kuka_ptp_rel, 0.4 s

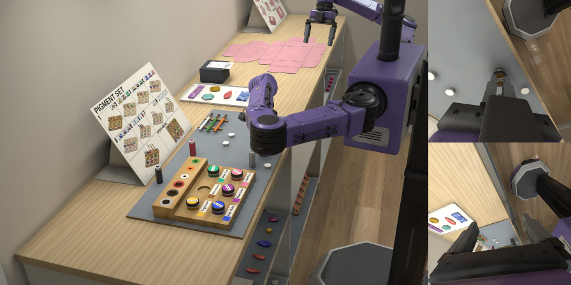R joints 138 89 69 105 70 134 69, 401 -393 236, 2 39 -92, -100 6 0, 94. L joints 94 59 86 128 -55 -107 -21, 392 178 55, 0 0 -100, -83 56 0, 16. Torso joints 668. Base. Camera -207 1497 885, 45 -75 -49, -87 -49 -6

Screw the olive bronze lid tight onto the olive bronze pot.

L: PTP_REL {A1 1.47, A2 -0.19, A3 -2.97, A4 -0.02, A5 -1.57, A6 2.45, A7 19.60}
